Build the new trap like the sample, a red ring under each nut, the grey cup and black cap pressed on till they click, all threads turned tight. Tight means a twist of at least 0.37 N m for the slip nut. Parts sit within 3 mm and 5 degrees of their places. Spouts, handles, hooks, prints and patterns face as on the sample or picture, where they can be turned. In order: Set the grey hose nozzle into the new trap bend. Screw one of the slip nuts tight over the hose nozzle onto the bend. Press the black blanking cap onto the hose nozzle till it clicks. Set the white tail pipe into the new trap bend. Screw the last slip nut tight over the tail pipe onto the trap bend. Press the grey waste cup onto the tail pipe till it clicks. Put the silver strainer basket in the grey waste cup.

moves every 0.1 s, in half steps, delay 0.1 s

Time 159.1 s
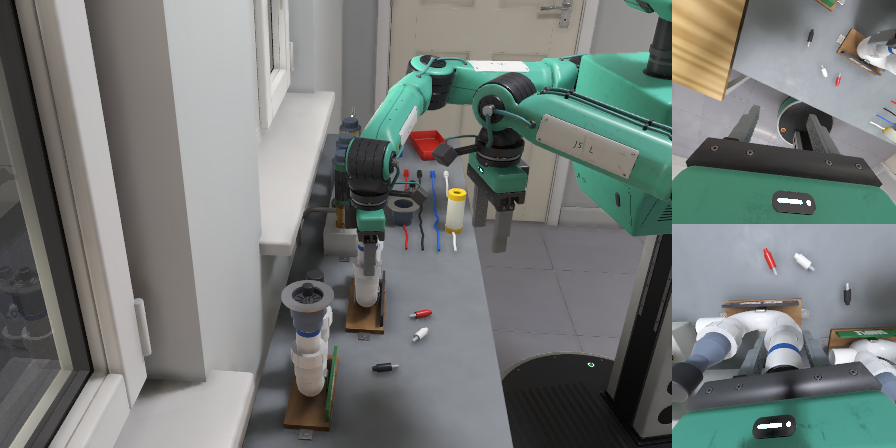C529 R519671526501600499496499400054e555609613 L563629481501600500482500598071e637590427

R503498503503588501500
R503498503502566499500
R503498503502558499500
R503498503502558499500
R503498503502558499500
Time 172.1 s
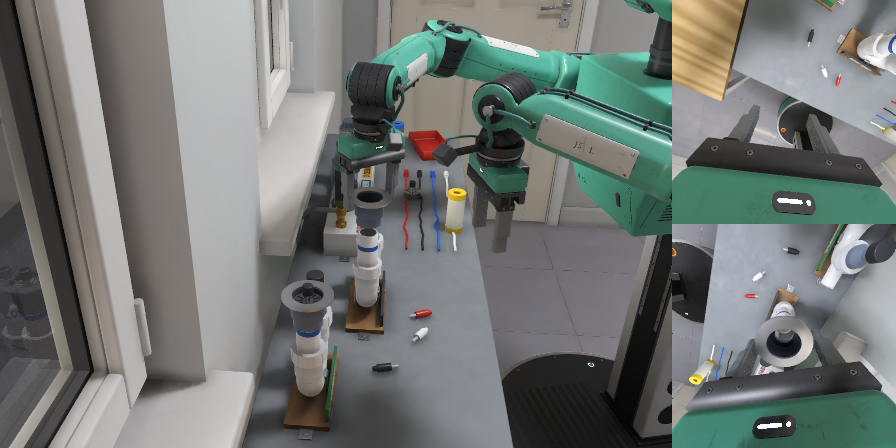C529 R519638526500600500414500450078e559589611 L563629481501600500482500598071e637590427

R503498503
hold
hold
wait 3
R501510502
R501524502
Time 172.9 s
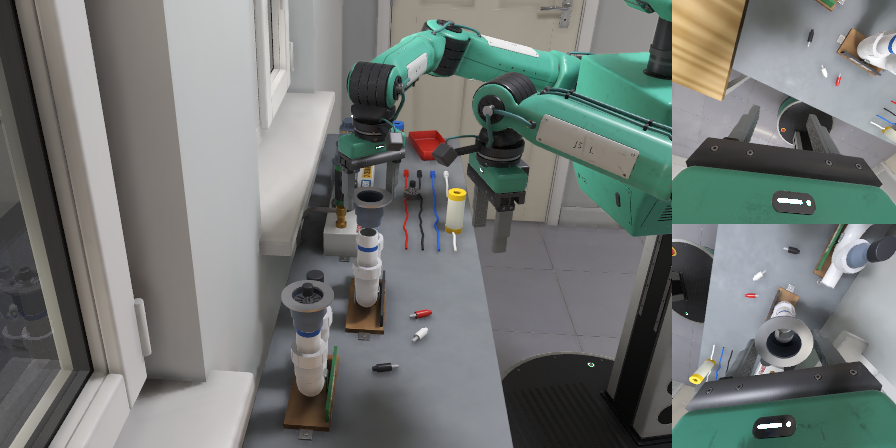C529 R519638526500600500414500450078e559589611 L563629481501600500482500598071e637590427

R502528504
R502524504
R503522503
R503520503
R501520502
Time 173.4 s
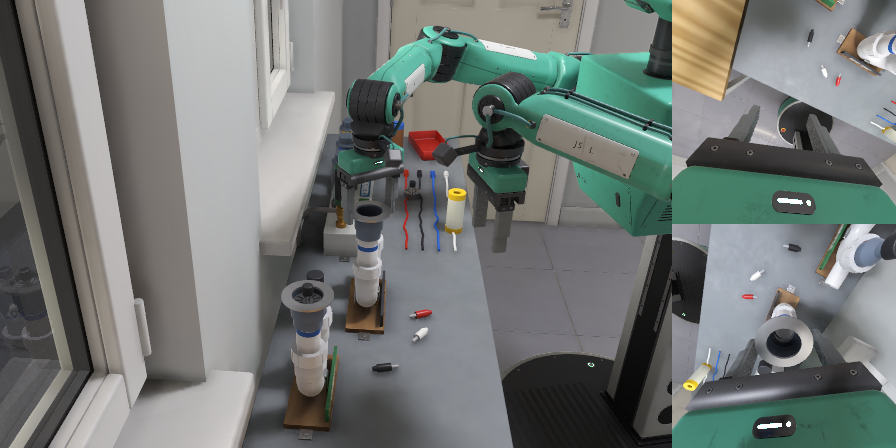C529 R519646526500600500414500450078e558593612 L563629481501600500482500598071e637590427

R501518502
R503510503
hold
hold
hold
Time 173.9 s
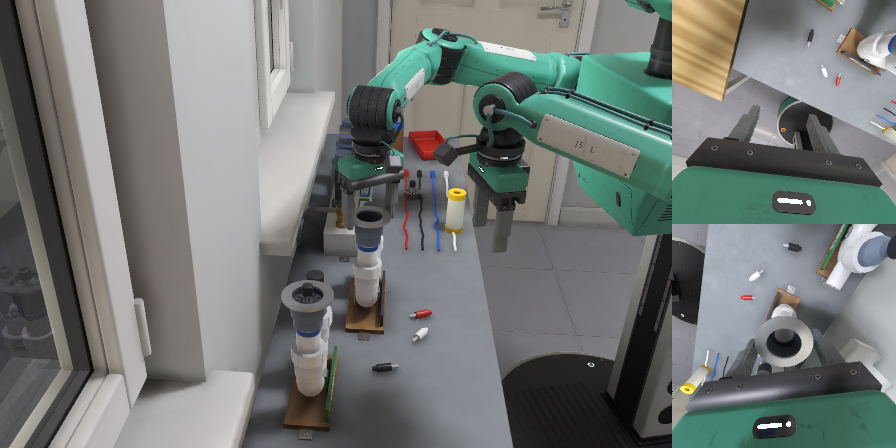C529 R519648526500600500414500450078e558594612 L563629481500600500482500598071e637590427

hold
R502504504
R502502504500500500517
hold
hold
hold
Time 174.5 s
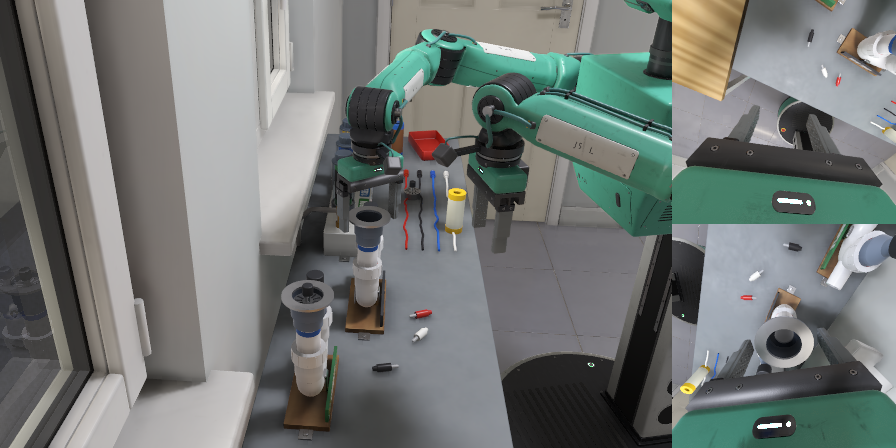C529 R519649526500600500414500450095e558595612 L563630481501600500482500598071e637590427

hold
hold
hold
R501478502
R502456504
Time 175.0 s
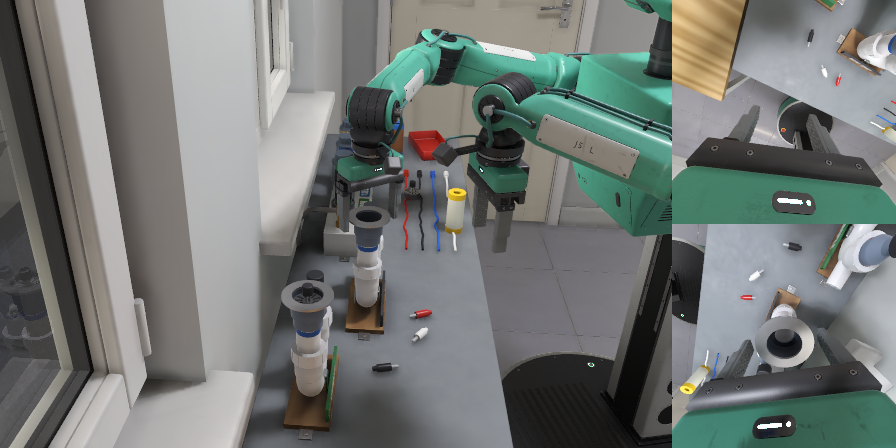C529 R519648526500600500414500450095e558594612 L563629481500600500482500598071e637590427

R507438512
R511434528
R516456554500502500500
R520486576500504500460
R524510590500504500460
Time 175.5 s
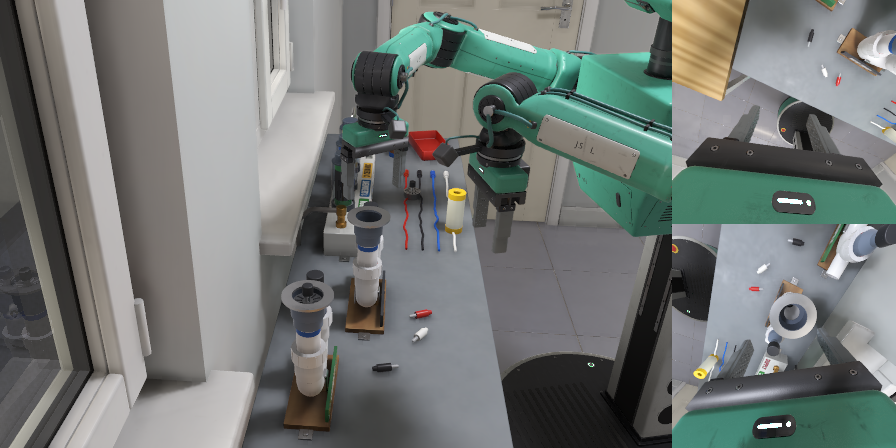C529 R522635534500600500413500450095e558587619 L563629481500600500482500598071e637590427

R527524597499504498460
R530530600499504498474
R530530600
R529530601502504499500
R529532601
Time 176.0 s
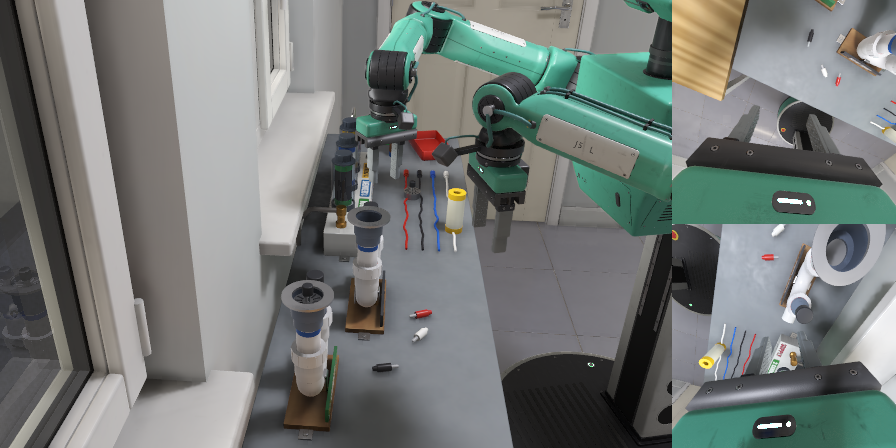C529 R528642561499600499412499453039e556587648 L563629481501600500482500598071e637590427

R530530600499504498500
R530530600499504498500
R529530601e527512591
R528530599502504499500
R530528598500504500500
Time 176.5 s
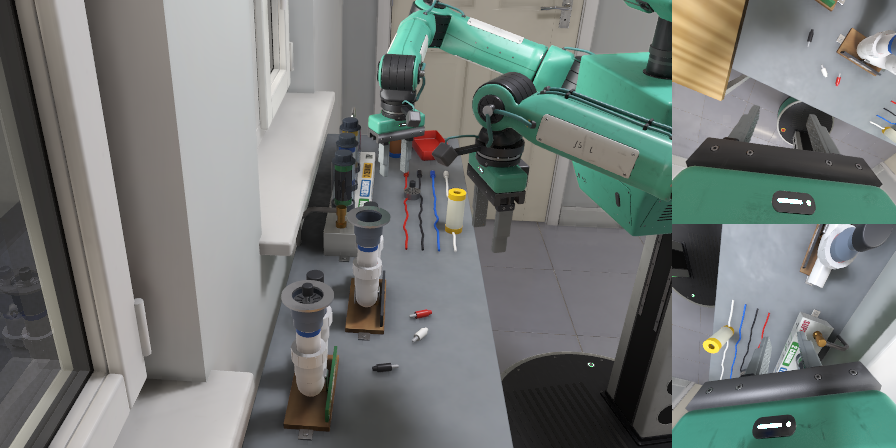C529 R536651588500600500410500457039e561591676 L563629481501600500482500598071e637590427

R530530598500504500500
R528530599
R528528599501504497500
R530528598
R529530596500504500500
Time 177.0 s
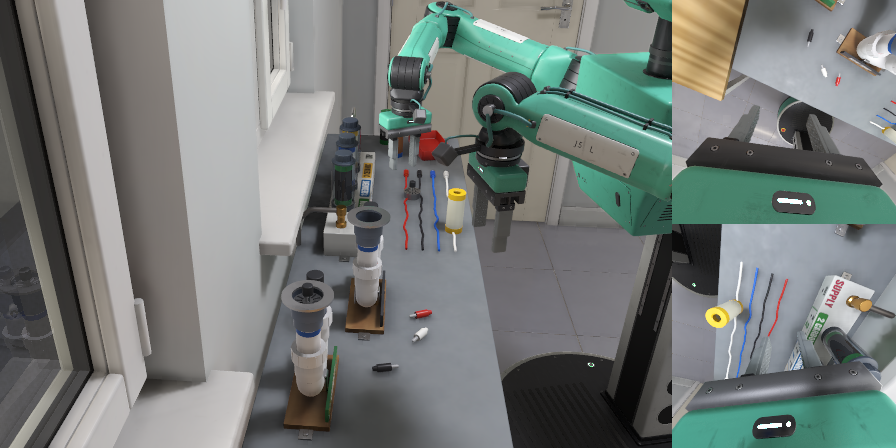C529 R543659615500600500408500460039e573598701 L563629481501600500482500598071e637590427

R529530596e566528572
R528530599500502500500e574526569
R527530597500504500500e579528567
R529530596
R529528596502504499500
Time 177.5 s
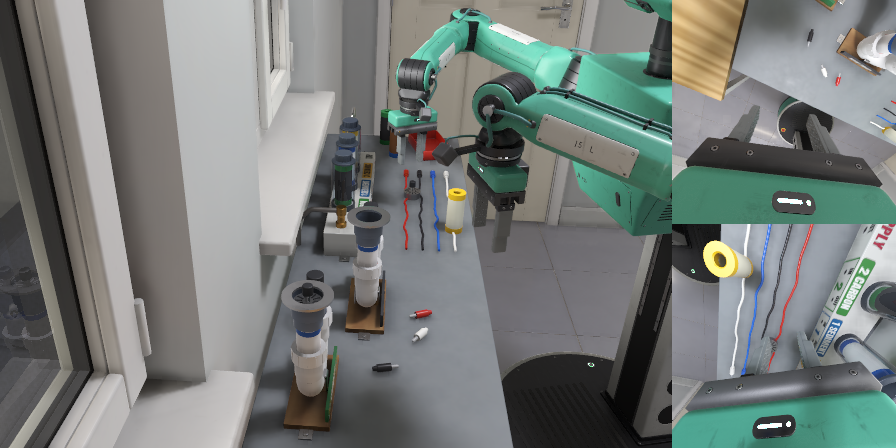C529 R550668643500600499407499463039e594606722 L563629482501600500482500598071e637590427

R528530594502504499500
R524538579
R517546558500502500500
R508544531
R505536511
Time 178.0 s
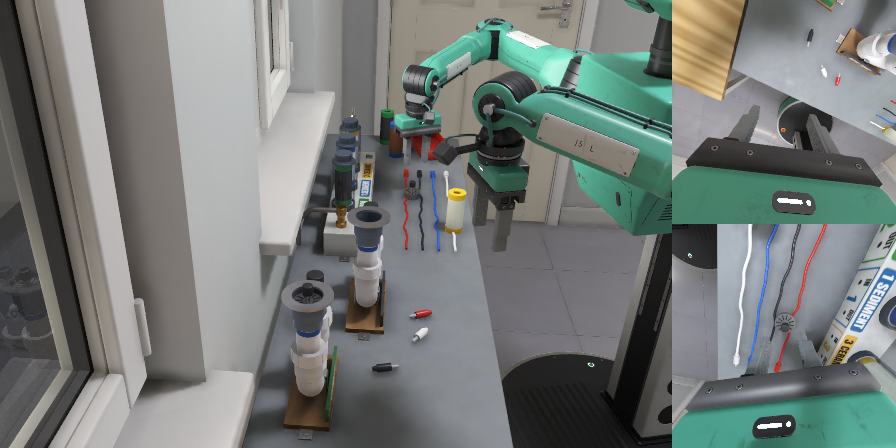C529 R556679664500600499406500466039e616615734 L563629482500600500482500598071e637590427

R503522501
hold
hold
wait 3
R501498497
R500498496
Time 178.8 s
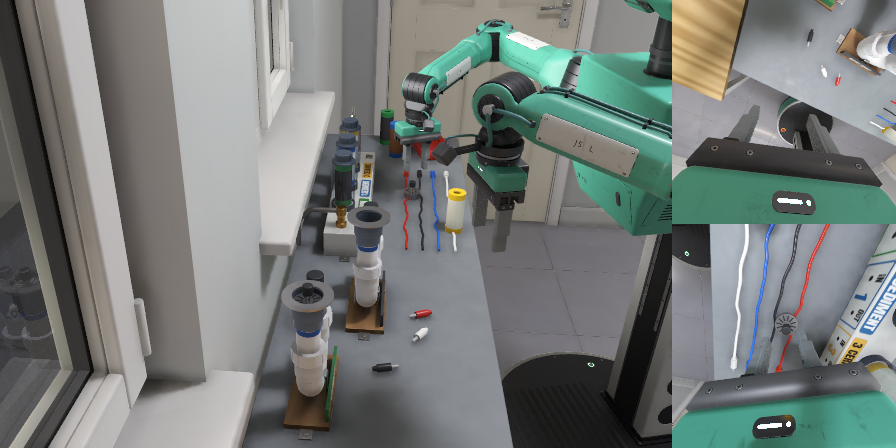C529 R556683664500600500406500466039e617616735 L563629482501600500482500598071e637590427

hold
hold
hold
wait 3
R501510502
R498524505
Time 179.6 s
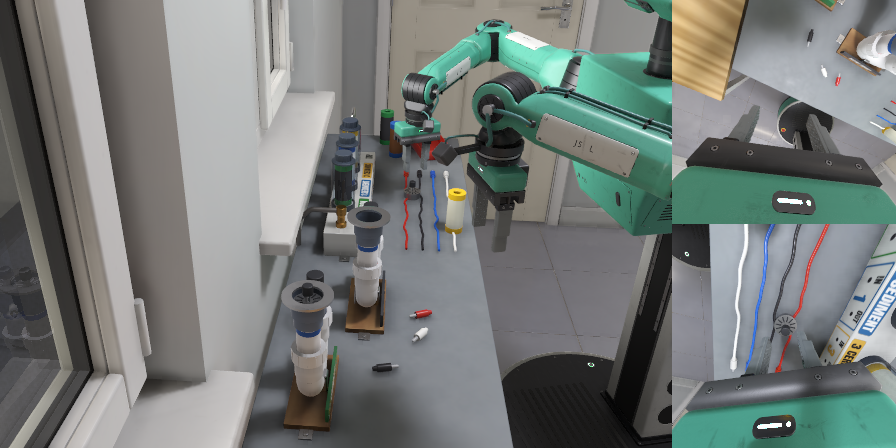C529 R556683664500600499406500466039e616616734 L563629482501600500482500598071e637590427

R498538505
R498544505502500499500
R501540502
R502528499
R502512499
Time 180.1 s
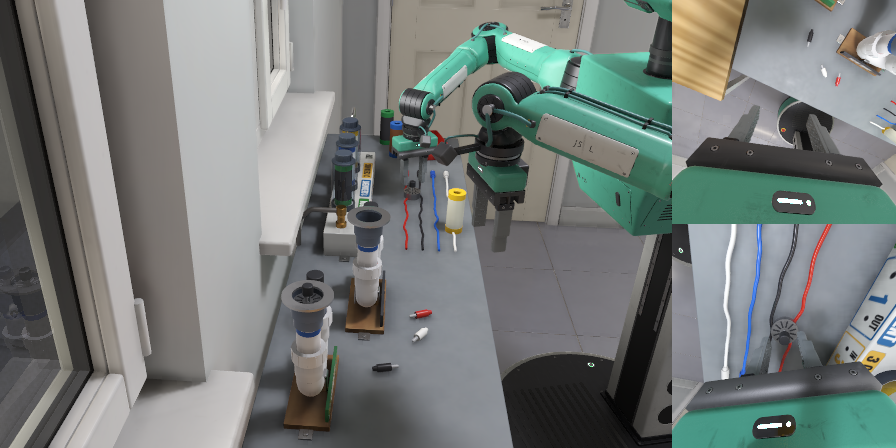C529 R555694665501600500406501466039e614617734 L563629482501600500482500598071e637590427

hold
hold
hold
R500498500500500500461
hold
hold
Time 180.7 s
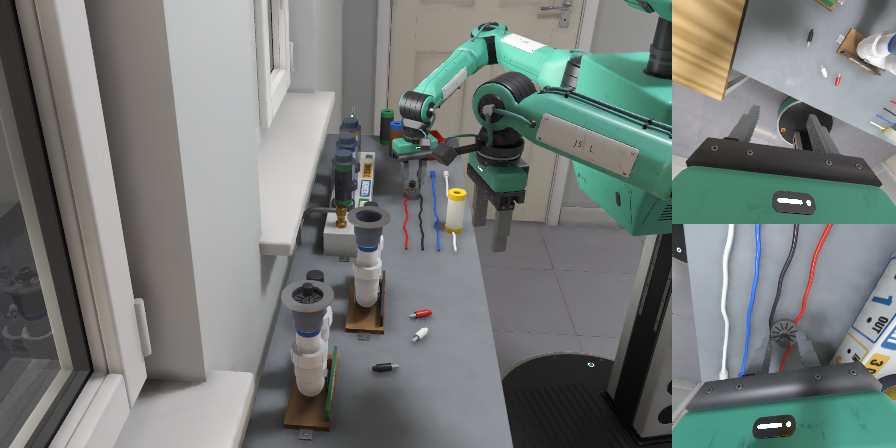C529 R555695665501600500406501466026e614618734 L563629482501600500482500598071e637590427

hold
R503494501
R502478499
R500458494e499488498
R496444474501498502500e478480489
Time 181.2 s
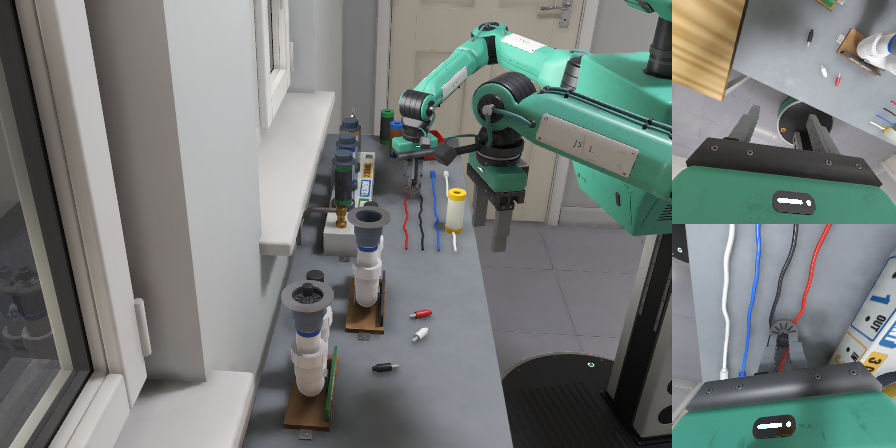C529 R555693665501600500406501466015e614618734 L563629482501600500482500598071e637590427

R488436449500494500500
R482442425500492500500
R479448411500492500500
R476452406500490500500
R476452404500490500500e415460440
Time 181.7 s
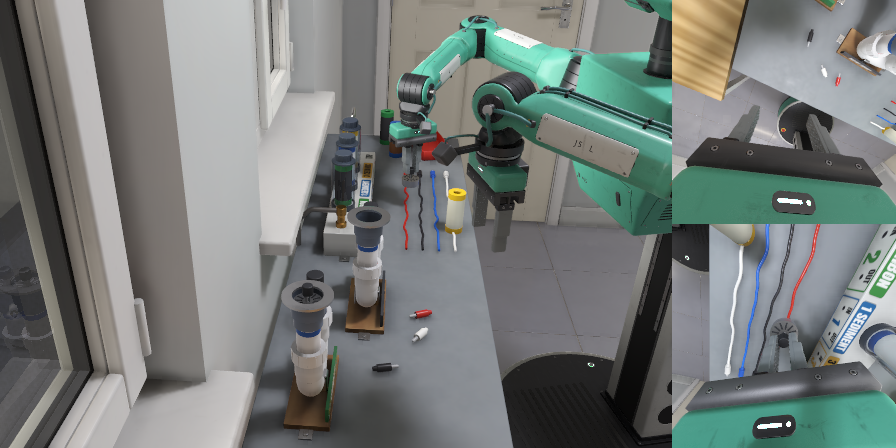C529 R551678649500600501408500461015e601611727 L563629482501600500482500598071e637590427

R477450403498490501500
R477450403498490501500
R476452404500490500500
R476452406500490500500
R476452406498490501500e440466419
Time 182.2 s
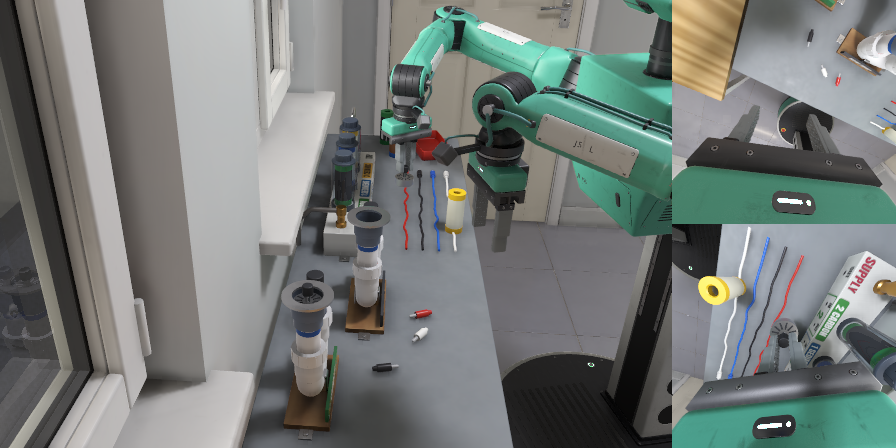C529 R544665622500600501412501452015e579601708 L563629482501600500482500598071e637591427

R476452404499492503500e445464414
R476452404501492502500e450468410
R476452406500490500500e456474410
R476452406498490501500e462474408
R476452406498490501500
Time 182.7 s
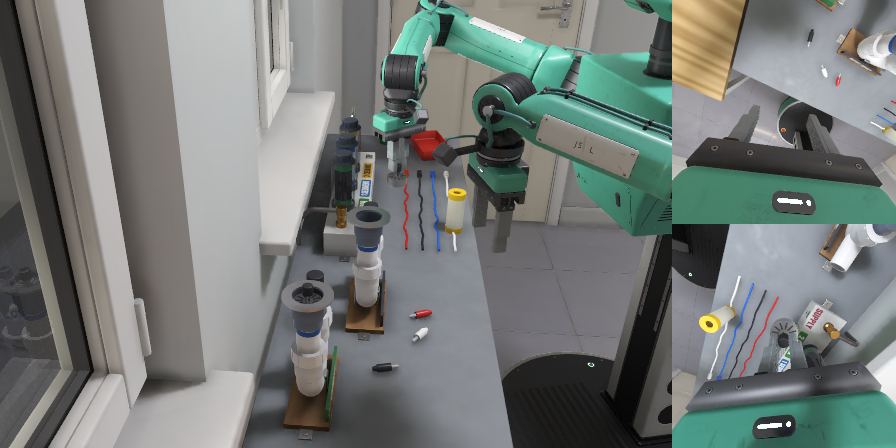C529 R537652595500600501417501444015e564592684 L563630481501600500482500598071e637590427

R476452406498490501500
R476450406499490503500
R476452406501490502500
R476452406500490500500
R475452407498490501500
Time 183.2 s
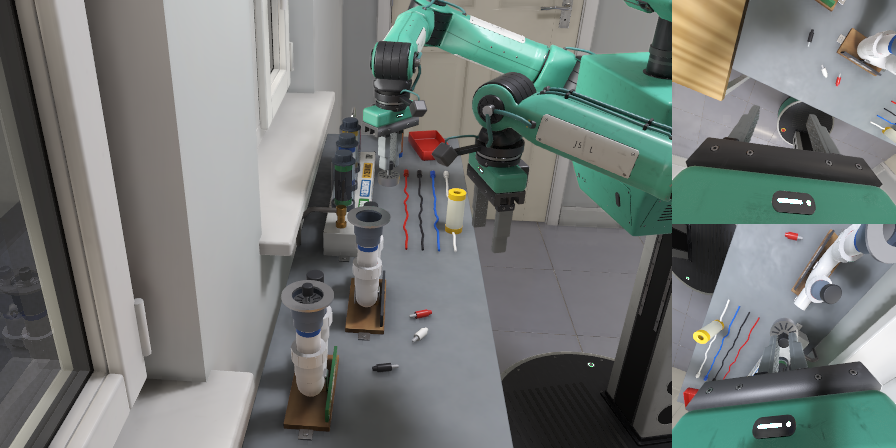C529 R530639569500600501423501436015e557586658 L563629481501600500482500598071e637590427

R475450409499492503500
R477450408499492503500
R477452408499490503500
R476460410499488503500
R478472416499488503500
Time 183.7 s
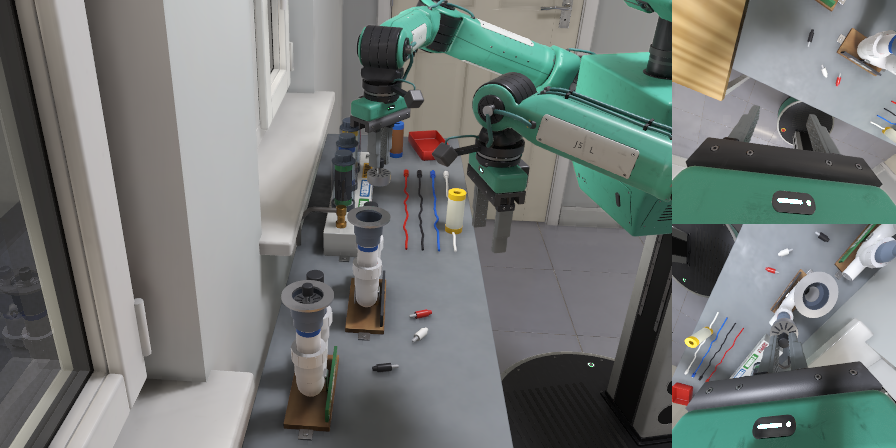C529 R524626542501600501429501430015e558582628 L563629481500600500482500598071e637590427

R484504435
R490536459
R493548483
R497542499
R502524504
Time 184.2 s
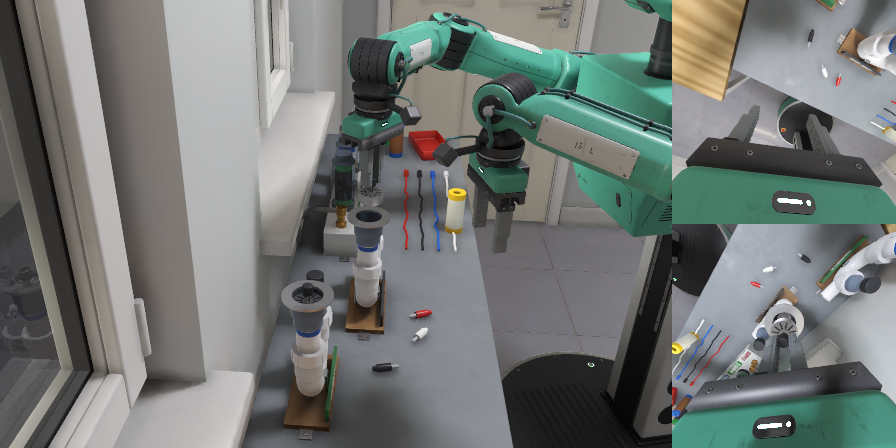C529 R519629526500600500433500426015e561586609 L563630481501600500482500598071e637590428

hold
hold
hold
hold
hold
R502498506
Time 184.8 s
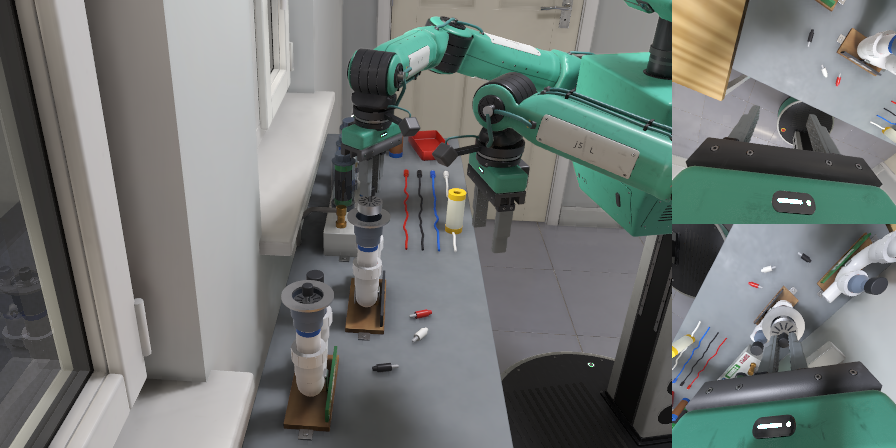C529 R519633526500600500433500426015e560587610 L563629481500600500482500598071e637590427

R501498508
hold
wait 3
R503498503
hold
hold
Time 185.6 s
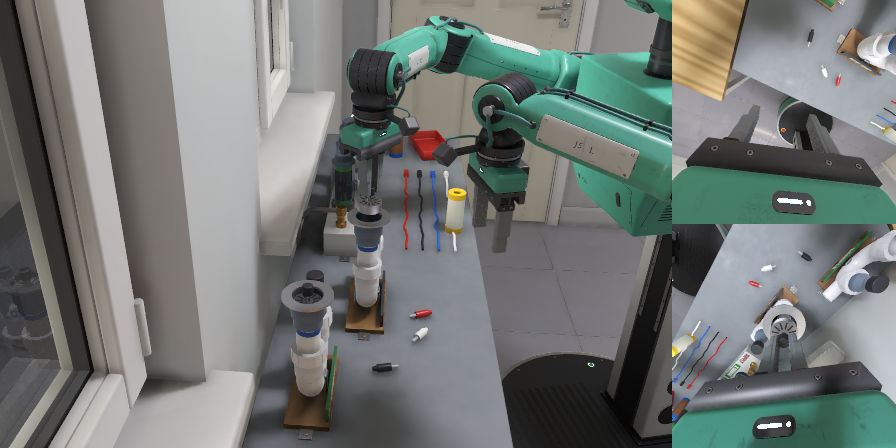C529 R519633526500600500433500426015e560587610 L563629481501600500482500598071e637590427

R503510503499498498500
R503524503
R503534503
R503536501
R501532502
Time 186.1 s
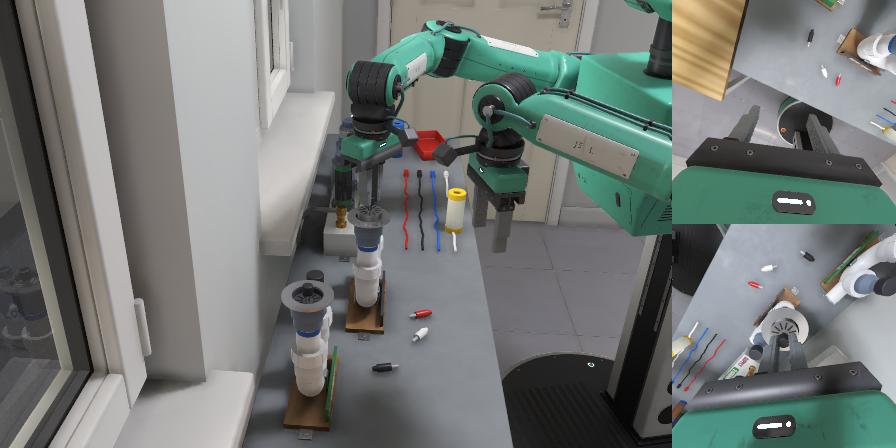C529 R519639526500600500433500425015e559590611 L563629481501600500482500598071e637590427

R503528503
R503516503
hold
R502502504
hold
hold
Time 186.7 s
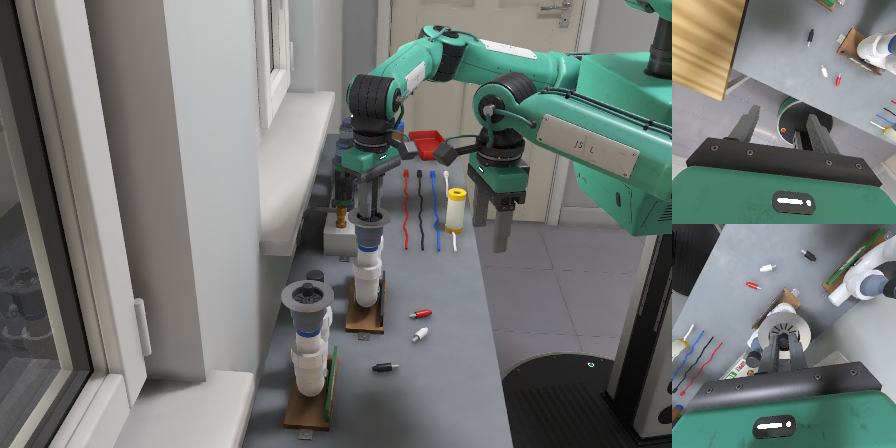C529 R520643526500600500433500425015e558593612 L563629481500600500482500598071e637590427

hold
R502498504
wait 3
R501498502500500500516
R501500502
hold
R503500503
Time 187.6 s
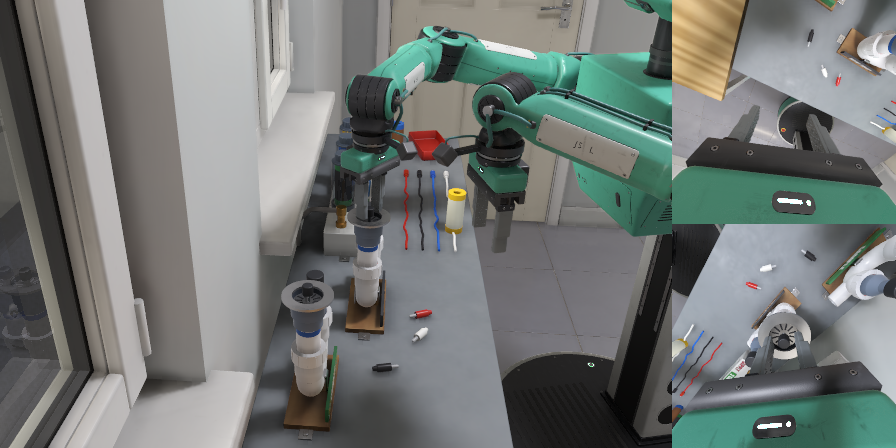C529 R519644526501600500433500425031e558593612 L563629481501600500482500598071e637590427

hold
hold
R502482504
R503466503
R510452509
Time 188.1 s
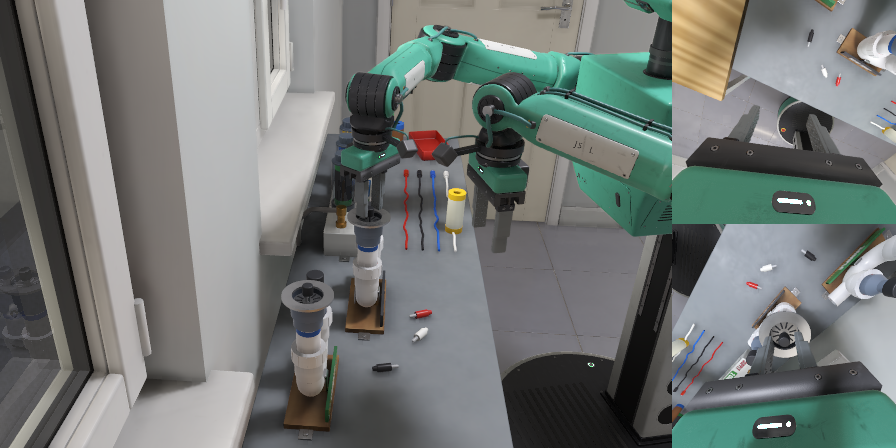C529 R519641527501600500433500425031e558592612 L563629481501600500482500598071e637590427

R523448519500500500540
R542460534500502500540
R559476549500500500540
R567482559500500500529
R573484561
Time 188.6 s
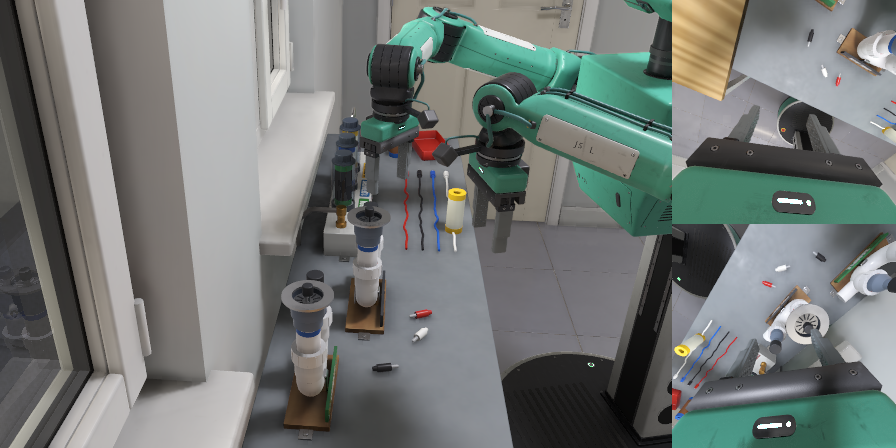C529 R529632535500600500433500426088e558585622 L563629481501600500482500598071e637590427

R571486557
R564488551
R549492540
R533494528
R516496513
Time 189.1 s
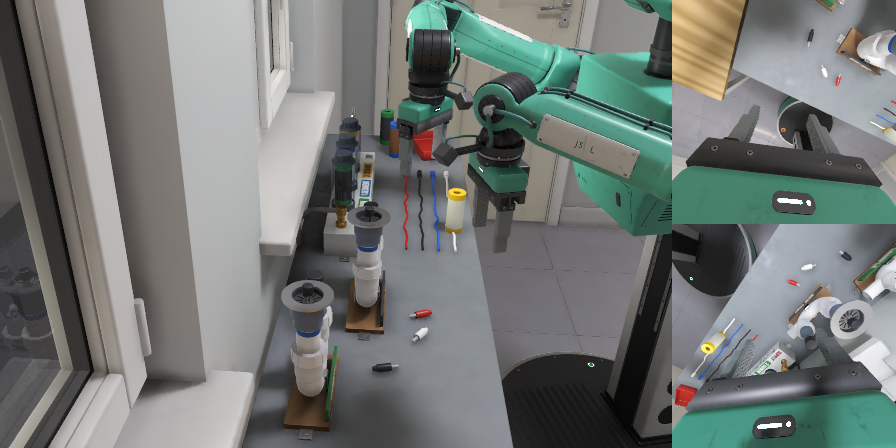C529 R545629548500600500433500426090e558580640 L563629481500600500482500598071e637590427

hold
hold
hold
hold
hold
